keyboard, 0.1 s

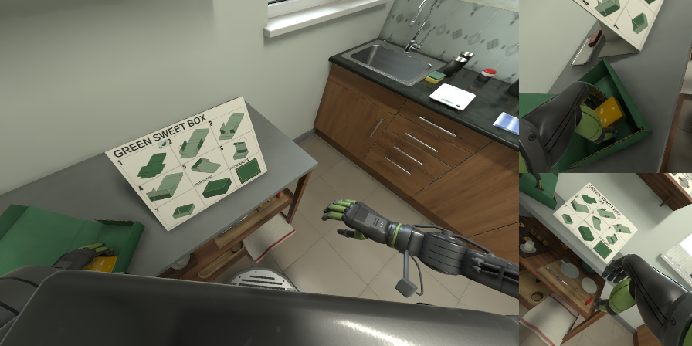R 215 518 182, -32 91 28, -70 -42 57, 44, tips 15 17 124, 21 77 125, 4 76 125, -12 77 122, -28 79 109. L -458 596 82, 0 100 8, -5 8 -100, 49, tips 16 -15 124, 20 -79 125, 3 -78 125, -13 -78 121, -27 -75 109. Base. Head 5 55. Camera 1435, 0 82 57, 100 0 0

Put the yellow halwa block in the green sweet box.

L> z3 thumb 0 2 -1 index 0 -3 -1 middle 0 -2 -1 ring 0 -1 0 little 0 -2 0
